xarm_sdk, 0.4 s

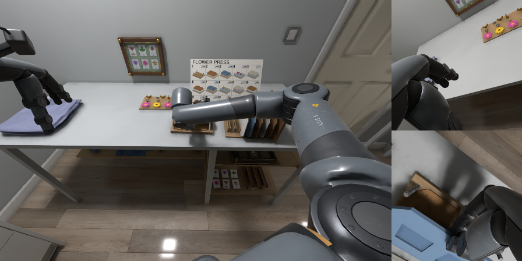R 667 -226 93, 80 -40 -45, -41 19 -89, 0, tips 16 38 124, 24 55 125, 6 55 124, -14 43 56. L 497 162 355, 0 0 -100, -100 0 0, 96, tips 17 13 122, 29 -106 123, 6 -107 125, -18 -107 121. Base. Head -22 43. Camera 127 -31 553, 67 -27 -69, -37 -93 0
right.set_servo_cartesian([667.4, -225.6, 93.1, -116.8, -0.5, -116.5])
right.set_gripper_position(3)
right.move_thumb(16.5, 38.1, 123.6)
right.move_index(24.2, 54.8, 125.4)
right.move_middle(5.6, 55.2, 124.4)
right.move_ring(-13.6, 43.1, 56.3)
left.set_servo_cartesian([497.3, 162.0, 355.4, 180.0, 0.0, -90.0])
left.set_gripper_position(850)
left.move_thumb(16.9, 12.7, 122.0)
left.move_index(29.1, -106.0, 123.5)
left.move_middle(5.6, -106.9, 124.6)
left.move_ring(-18.0, -107.0, 121.0)
base.move(0.0, 0.0, 0.0)
head.move(-21.9, 43.4)

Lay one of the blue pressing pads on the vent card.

right.set_servo_cartesian([667.4, -225.6, 93.4, -116.8, -0.5, -116.5])
right.set_gripper_position(77)
right.move_thumb(16.2, 32.6, 123.4)
right.move_index(24.8, 60.7, 125.2)
right.move_middle(5.6, 60.6, 124.2)
right.move_ring(-13.5, 42.6, 57.2)
left.set_servo_cartesian([497.2, 162.0, 355.4, 180.0, 0.0, -90.0])
